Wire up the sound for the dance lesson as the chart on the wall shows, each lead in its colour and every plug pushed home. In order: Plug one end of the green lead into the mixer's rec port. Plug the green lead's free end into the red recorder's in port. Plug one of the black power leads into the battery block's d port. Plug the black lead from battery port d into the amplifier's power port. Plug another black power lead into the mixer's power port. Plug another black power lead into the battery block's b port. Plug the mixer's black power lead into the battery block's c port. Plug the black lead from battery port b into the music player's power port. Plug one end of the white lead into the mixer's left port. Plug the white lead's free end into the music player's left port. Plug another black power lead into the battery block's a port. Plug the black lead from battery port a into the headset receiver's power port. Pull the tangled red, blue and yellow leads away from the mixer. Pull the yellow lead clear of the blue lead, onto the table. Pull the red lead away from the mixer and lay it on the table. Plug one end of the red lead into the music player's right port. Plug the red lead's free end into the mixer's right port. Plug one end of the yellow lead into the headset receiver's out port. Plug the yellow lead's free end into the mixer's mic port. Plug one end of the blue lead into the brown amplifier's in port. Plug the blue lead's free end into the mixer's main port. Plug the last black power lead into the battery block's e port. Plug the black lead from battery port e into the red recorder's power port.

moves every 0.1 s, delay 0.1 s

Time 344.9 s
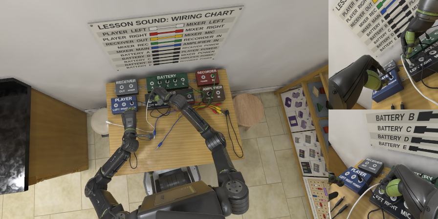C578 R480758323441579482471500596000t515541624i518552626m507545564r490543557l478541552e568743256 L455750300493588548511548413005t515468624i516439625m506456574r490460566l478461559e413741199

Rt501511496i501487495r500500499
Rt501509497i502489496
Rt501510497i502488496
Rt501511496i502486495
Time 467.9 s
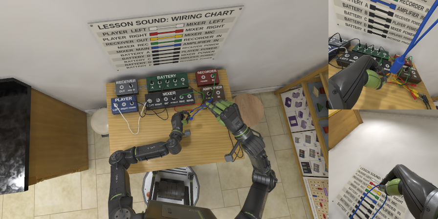C578 R543666290439542567472409531000t515541625i517551625m507545563r490543556l478542551e616723215 L533748296568561540551500414000t516460622i516445623m506456570r490460562l479460556e442739232

Lt501492497i501508497m500500497r500500497l500500497
Lt499500502i499499502m500500503r500500503l500501502
Lt499504501i499496501
Lt500498499i500502499m500500502r500500502l500500502
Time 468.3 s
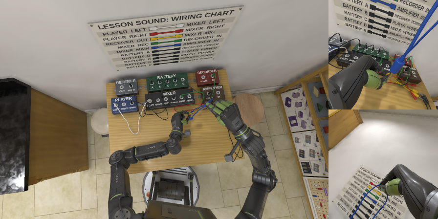C578 R543666290439542567472409531000t515541625i517551625m507545563r490543556l478542551e616723215 L533748296568561540551500414000t516460623i516444624m507457571r490460563l479461557e442739232

Lt501489497i502510497m500500497r500500497l501499498
Lt501487497i502512497r500500497
Lm500500497r500500497l501499497
Lt501488496i502511496m500500497r500500497
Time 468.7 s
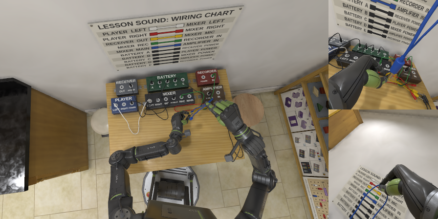C578 R543666290439542567472409531000t515541625i517551625m507545563r490543556l478542551e616723215 L533748296568561540551500414000t516460624i516444625m507456571r490460563l479460557e442739232

Li502512496m500500497l500500498
Lm500500497r500500497l500500498
Lm500500497l500500498
Lt501487495m500500497r500499497l500499498
